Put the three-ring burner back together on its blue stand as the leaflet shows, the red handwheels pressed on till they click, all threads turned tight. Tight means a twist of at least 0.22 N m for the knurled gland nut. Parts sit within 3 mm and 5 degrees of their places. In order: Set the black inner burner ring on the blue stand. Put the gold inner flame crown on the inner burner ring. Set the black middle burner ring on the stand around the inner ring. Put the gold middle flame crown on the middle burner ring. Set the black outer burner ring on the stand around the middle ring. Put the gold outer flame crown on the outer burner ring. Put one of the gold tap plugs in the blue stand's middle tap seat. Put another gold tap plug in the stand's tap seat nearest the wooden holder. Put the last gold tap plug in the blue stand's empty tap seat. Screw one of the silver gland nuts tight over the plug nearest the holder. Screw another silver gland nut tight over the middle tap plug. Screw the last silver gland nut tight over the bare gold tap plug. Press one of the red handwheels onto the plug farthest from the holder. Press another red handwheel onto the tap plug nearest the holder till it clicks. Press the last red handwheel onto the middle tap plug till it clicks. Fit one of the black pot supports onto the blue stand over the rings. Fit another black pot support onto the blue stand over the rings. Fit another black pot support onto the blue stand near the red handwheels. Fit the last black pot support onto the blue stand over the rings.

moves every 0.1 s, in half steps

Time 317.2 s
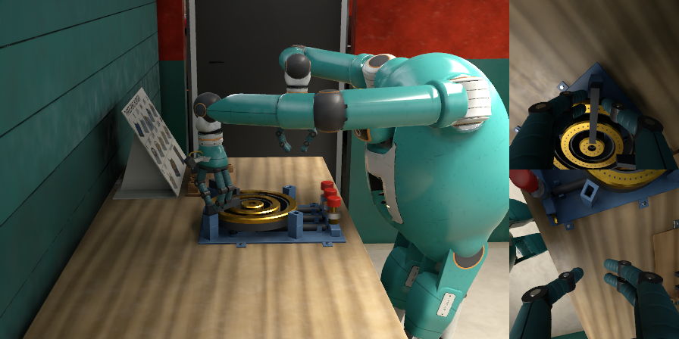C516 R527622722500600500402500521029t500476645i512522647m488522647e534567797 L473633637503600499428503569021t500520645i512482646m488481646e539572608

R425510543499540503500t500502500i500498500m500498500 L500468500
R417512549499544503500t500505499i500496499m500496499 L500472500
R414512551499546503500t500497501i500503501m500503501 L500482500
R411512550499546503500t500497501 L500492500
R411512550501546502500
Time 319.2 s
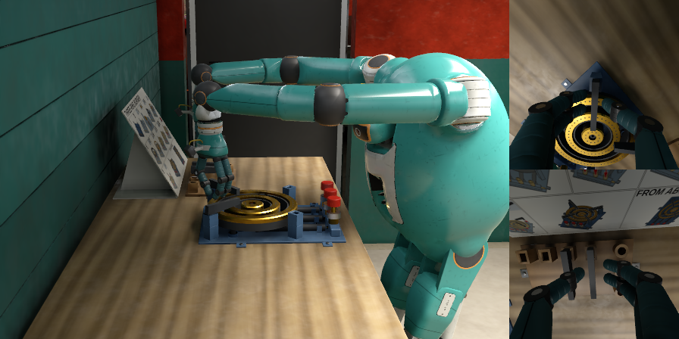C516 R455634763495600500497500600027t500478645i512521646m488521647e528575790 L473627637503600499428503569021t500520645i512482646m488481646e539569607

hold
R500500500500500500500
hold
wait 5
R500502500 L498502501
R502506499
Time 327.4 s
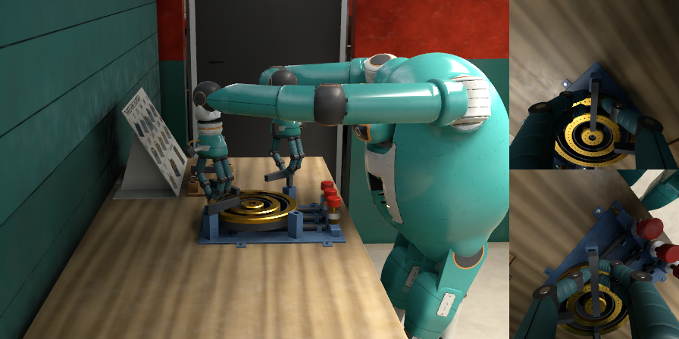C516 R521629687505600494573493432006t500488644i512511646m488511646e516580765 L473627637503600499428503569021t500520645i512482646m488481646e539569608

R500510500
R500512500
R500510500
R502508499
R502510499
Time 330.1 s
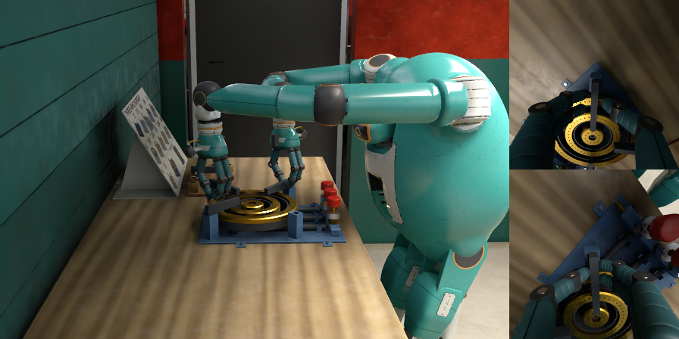C516 R521636687505600494573492432012t500485645i512514646m488514646e516584765 L473627637503600499428503569021t500520645i512482646m488481646e539569608

Rm500504500
Rt500497501
hold
R500502500
hold
hold
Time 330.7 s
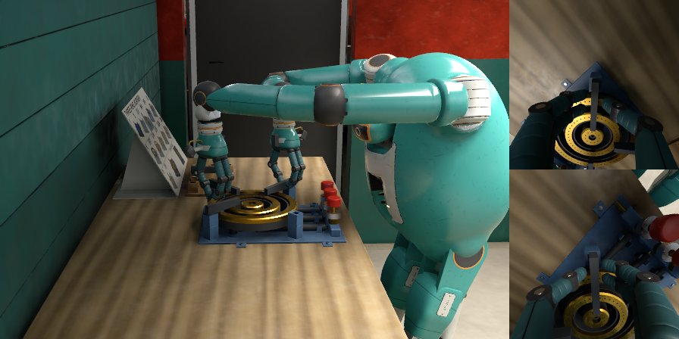C516 R521637687505600494573492432021t500480645i512519646m488519647e516585765 L473627637503600499428503569021t500520645i512482646m488481646e539569608

hold
R500496500t500499500 L504500495
R501488502502504499500t500497500i500503500m500503500 L510498490
R500472500502516499500 L526496477
R500456500502532499500 L541492462
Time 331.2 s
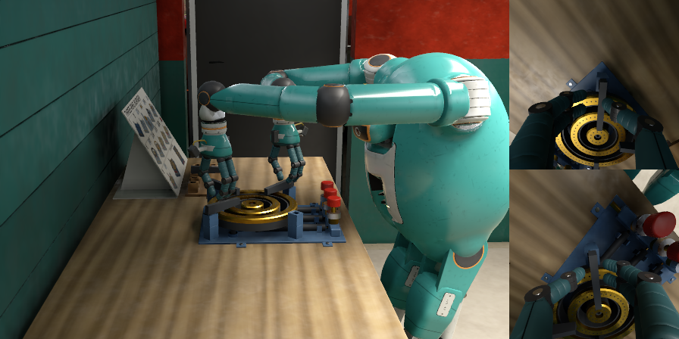C516 R520633687505600494567492426026t500478646i512521646m488521647e516583765 L477626634503600498428503569021t500520645i512482646m488481646e541569603

R496446505503554496500 L557490446501500502500
R486444512503572496500 L569488438
R473456526504582498500 L575488432
R460474540505588497500 L575488432502500499500
R449488548504590495500 L576488434502500499500
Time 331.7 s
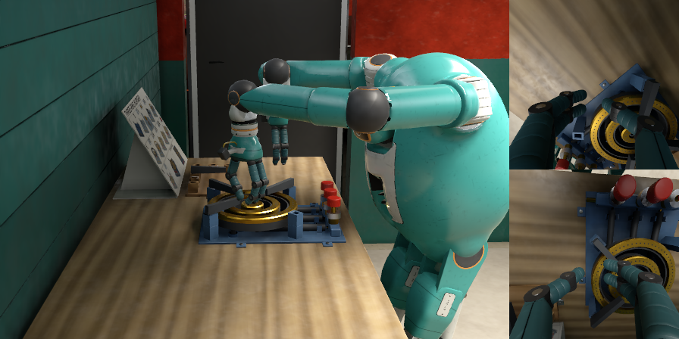C516 R515622693503600495512494401027t500478646i512521646m488521647e517576769 L494624618502600499428502569021t500520645i512482646m488481646e554566577

R443496554504590498500 L576488434
R442500556504590498500 L575488432500500500500
R440502557504590498500e520486541 L574488431
R440500557502590499500 L575488432500500500500
R440498557503590501500 L575488432
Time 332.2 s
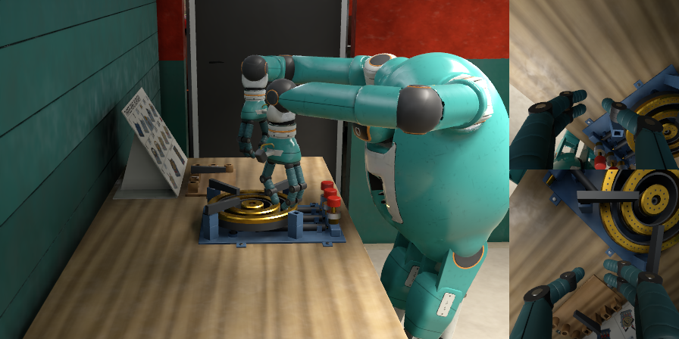C516 R498621709501600495428498431027t500478646i512521646m488521647e522573780 L516620598501600499427501569021t500520645i512482646m488481646e575562558

R442502556502590499500 L575488432502500499500
R442502556502590499500 L571488434503500501500
R442502556502590499500 L562490442
R442504556501590502500 L550492453
R442510556501590502500 L530494472
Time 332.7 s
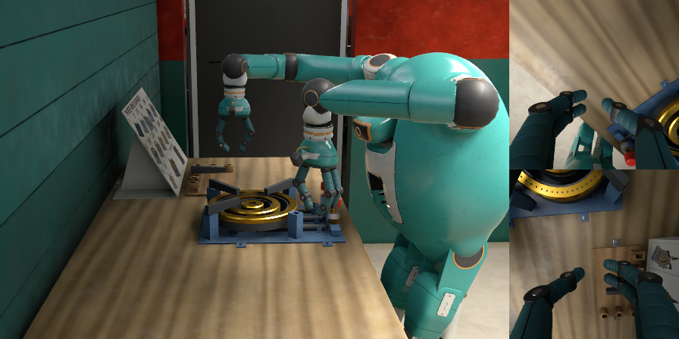C516 R482622724498600497400499507027t500478646i512521646m488521647e525572786 L533618583500600500427500569021t500520645i512482646m488481646e597558549

R442514556500590500500e506496511 L515496485
R443520554500590500500 L506500494
R443522554499590503500
R444524553499590503500
R444524553499590503500
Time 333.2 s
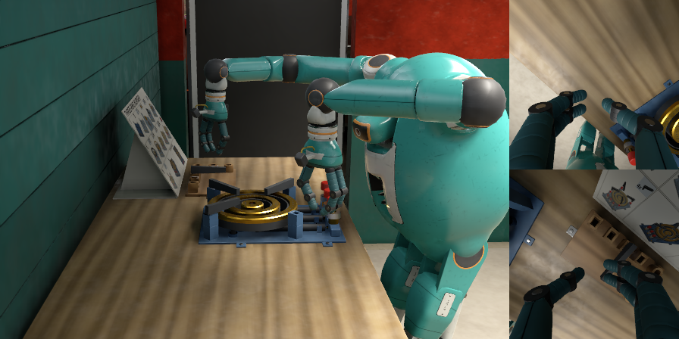C516 R468627738497600499433499574027t500478646i512521646m488521647e526573788 L534617582500600500428500569021t500520645i512482646m488481646e600557548

R445526550498586501500
R449526548496582502500
R460524540499566503500
R471522530499548503500e495504491
R483516516499528503500
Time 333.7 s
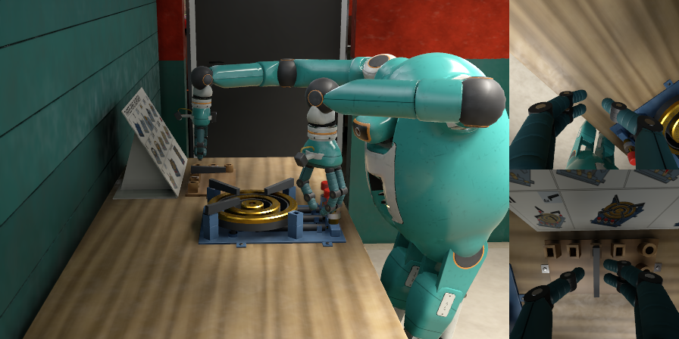C516 R456634750495600500495500600027t500478646i512521646m488521647e525576785 L534617582500600500428500569021t500520645i512482646m488481646e600557548

R494508506
R498506501500502500500
hold
hold
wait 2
R500502500
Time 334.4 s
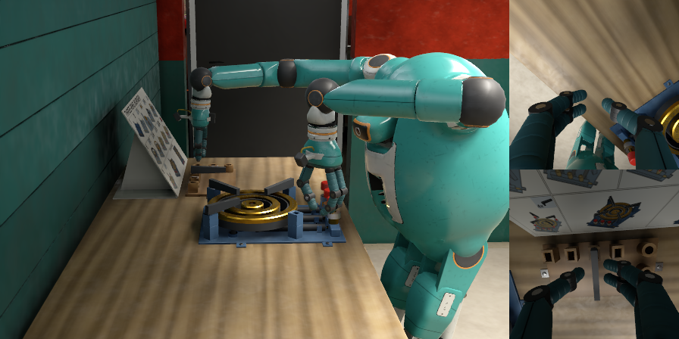C516 R455635750495600500498500600027t500478646i512521646m488521647e524577784 L534617582500600500428500569021t500520645i512482646m488481646e600557548

R501508502
R503520501
R503530501502498499500t500504500i500496500m500496500
R500534500t500505500m500495500
R498534501t500505500i500496500m500495500
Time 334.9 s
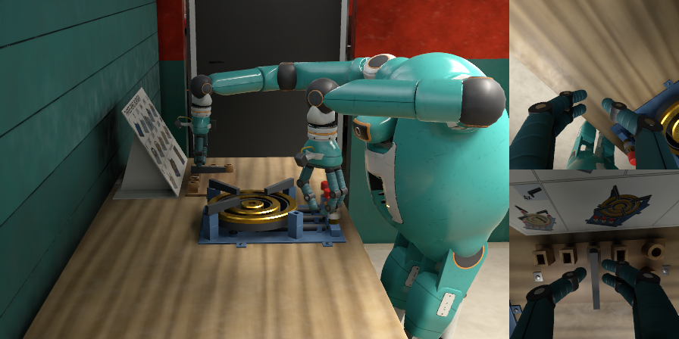C516 R455641750495600500497499600022t500480646i512519646m488519647e525579784 L534617582500600500427500569021t500520645i512482646m488481646e600557548

R498524501t500505500i500496500m500495500
R500512500t500505500i500496500m500495500
R500504500t500505500i500496500m500495500
Rt500505500i500496500m500495500
Rt500501500i500496500m500498500
Rt500500499i500495500m500500499
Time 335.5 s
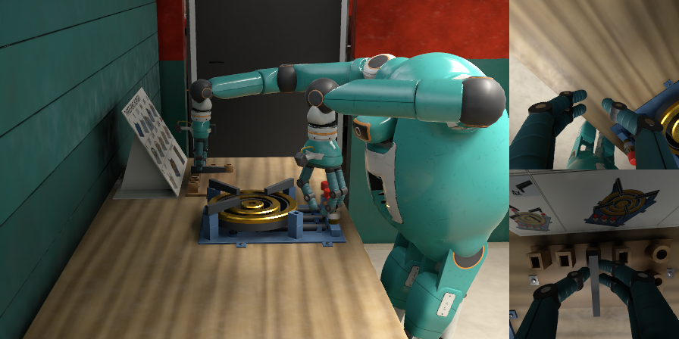C516 R455644750495600500497499600010t500487646i512514647m488513647e525581784 L534617582500600500427500569021t500520645i512482646m488481646e600557548

Rt500507497i500496499m500494498
Rt500519491i500488495m500485494
Rt500529484i500481490m500478490
Rt500531481i500478488m500476488
Rt500530482
R500496500
R500488500
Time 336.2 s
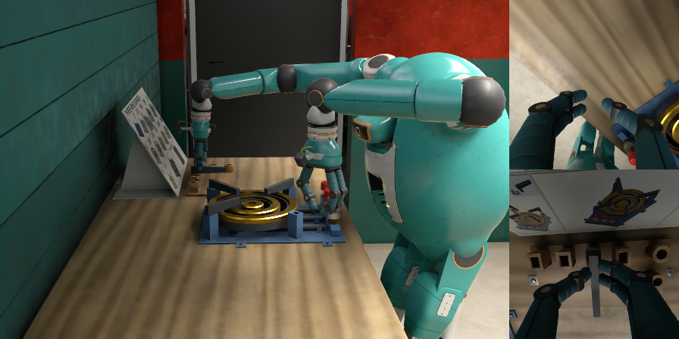C516 R455644750495600501497499600006t500489645i512511646m488511646e525581784 L534617582500600500428500569021t500520645i512482646m488481646e600557548

R502470499
R504452498
R509442491500494500500
R515440478500486500500
R527452458502474499500
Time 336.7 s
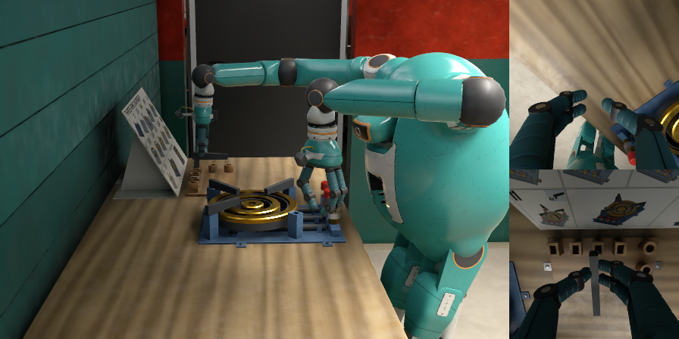C516 R458631747495600500490499599006t500489645i512512646m488512646e525576785 L534617582500600500428500569021t500520645i512482646m488481646e600557548

R539466438502462499500e496482497
R548482420502452499500e493490490
R554488410504446498500e489496483
R556494406504444498500e486500474
R556494406502444499500
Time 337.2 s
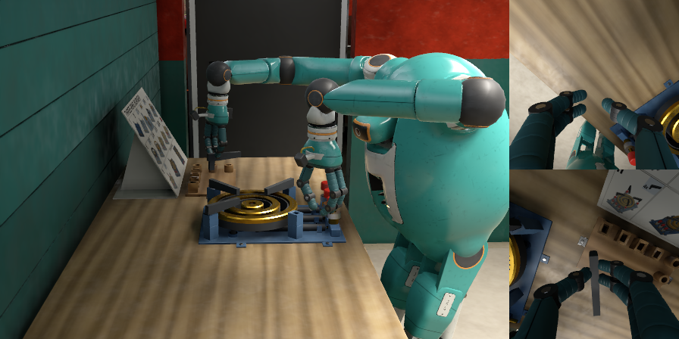C516 R471627724495600501446497584006t500489645i512512646m488512646e523574782 L534617582500600500427500569021t500520645i512482646m488481646e599557548

R555492404502442499500
R558496405503442496500
R555492404501442497500
R556492406502444499500
R558494405502444499500
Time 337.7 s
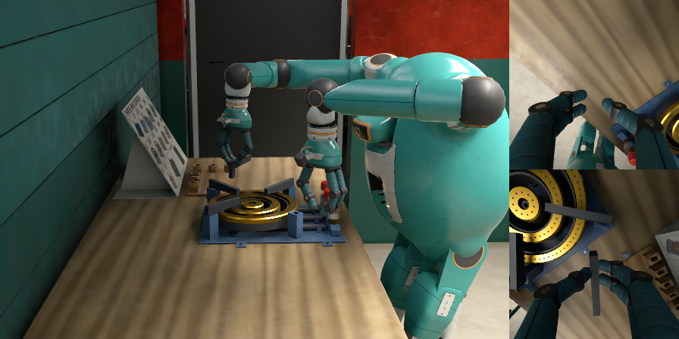C516 R487626699496600500410496544006t500489645i512512646m488512646e517575770 L534617582500600500427500569021t500520645i512482646m488481646e599557548

R558492405501444497500e477496433
R556492406501442497500
R556492406502442499500
R556492406502444499500
R556492406501444497500
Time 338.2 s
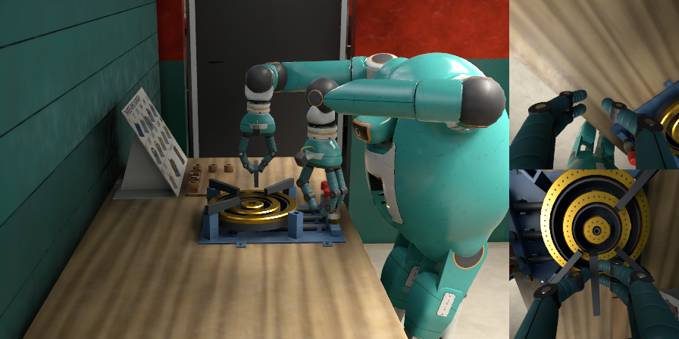C516 R502624674497600500400497493006t500489645i512512646m488512646e512575750 L534617582500600500428500569021t500520645i512482646m488481646e600557548

R556494406501444497500t500528483i500477488
R556494406500442500500
R558492405500442500500
R557494408500444500500
R552498415500450500500
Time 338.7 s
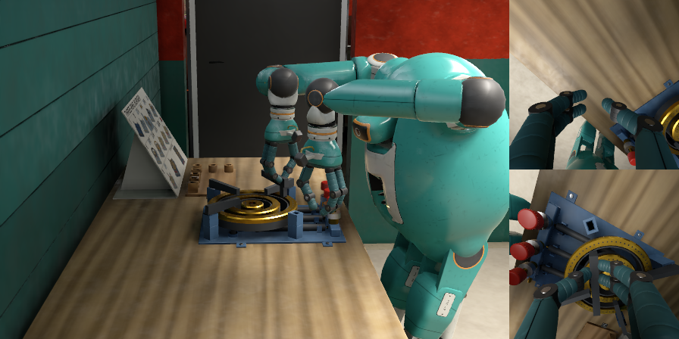C516 R515623651498600500415498447006t500489645i512511646m488511646e513574725 L534617582500600500427500569021t500520645i512482646m488481646e599557548

R543504429499456498500
R530512450499470498500e516498453
R516516471500482500500
R506514490
R504510498
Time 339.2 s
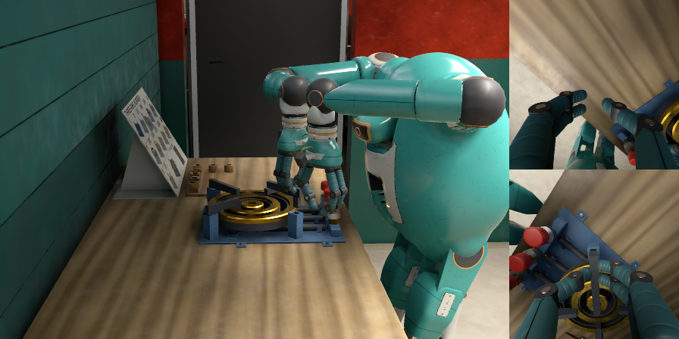C516 R522626639499600499431499428006t500489645i512511646m488511646e517574714 L534617582500600500428500569021t500520645i512482646m488481646e600557548

hold
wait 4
R498500501
R498500501501498502500
R498504501
R498506501500498504500
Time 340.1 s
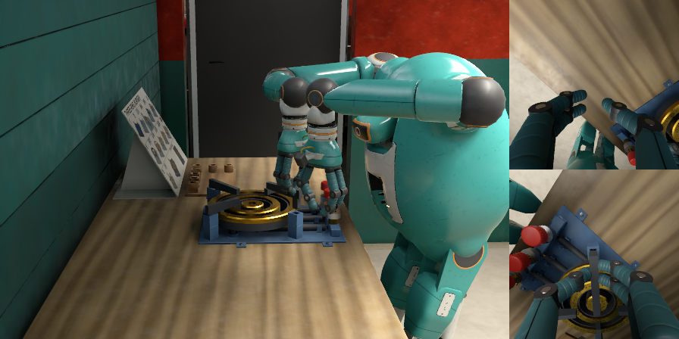C516 R522627639498600499431499427006t500489645i512511646m488511646e517575714 L534617582500600500428500569021t500520645i512482646m488481646e600557548

R498508501
R499508503
R499510503501500502500
R500510500
R502510499
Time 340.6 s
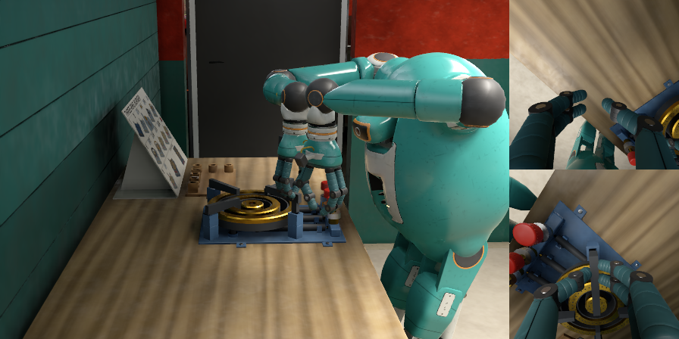C516 R522629640496600500432497427006t500489645i512511646m488511646e517576714 L534617582500600500427500569021t500520645i512482646m488481646e600557548

R500510500
R500510500
R500510500
R500512500
R500512500
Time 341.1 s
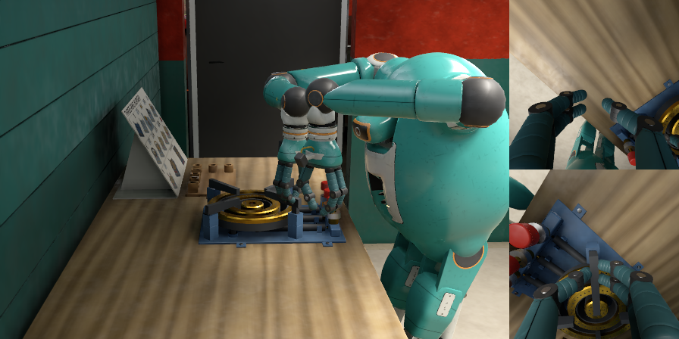C516 R522632640496600500432497427006t500489645i512511646m488511646e517578714 L534617582500600500427500569021t500520645i512482646m488481646e600557548

R500510500
R500510500
R500510500
R500510500
R500510500
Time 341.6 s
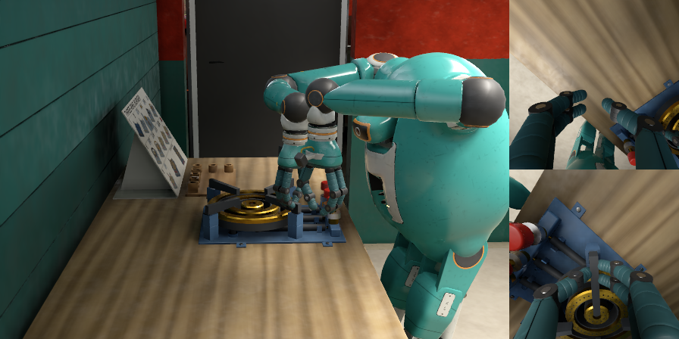C516 R522636640496600500432497427006t500489645i512511646m488511646e517580714 L534617582500600500427500569021t500520645i512482646m488481646e600557548

R500512500
R500510500
R500498500
hold
hold
